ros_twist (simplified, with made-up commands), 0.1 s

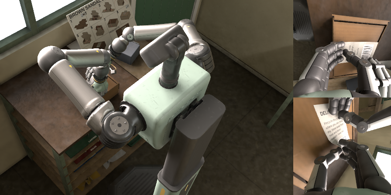R 542 -37 947, 11 78 -61, 8 61 79, 0, tips 0 -7 144, 23 2 145, 0 7 147, -23 -1 145. L 455 -2 940, 17 0 -98, 98 0 17, 0, tips 0 10 145, 23 -2 146, 0 -4 146, -23 -1 146. Base. Camera -338 644 2348, 35 -47 -81, -73 -68 8

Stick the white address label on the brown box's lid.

right_twist: {linear: {x: 0.000, y: 0.000, z: 0.000}, angular: {x: 0.00, y: 0.00, z: 0.00}}
right_gripper: {position: 0.000}
right_thumb: {thumb_x: 0.000, thumb_y: 0.000, thumb_z: 0.000}
right_index: {index_x: 0.000, index_y: 0.000, index_z: 0.000}
right_middle: {middle_x: 0.000, middle_y: 0.000, middle_z: 0.000}
right_ring: {ring_x: 0.000, ring_y: 0.000, ring_z: 0.000}
left_twist: {linear: {x: -0.001, y: 0.001, z: -0.020}, angular: {x: 0.00, y: 0.00, z: 0.00}}
left_gripper: {position: 0.000}
left_thumb: {thumb_x: 0.000, thumb_y: 0.000, thumb_z: 0.000}
left_index: {index_x: 0.000, index_y: 0.000, index_z: 0.000}
left_middle: {middle_x: 0.000, middle_y: 0.000, middle_z: 0.000}
left_ring: {ring_x: 0.000, ring_y: 0.000, ring_z: 0.000}
cmd_vel: {linear: {x: 0.000, y: 0.000}, angular: {z: 0.00}}
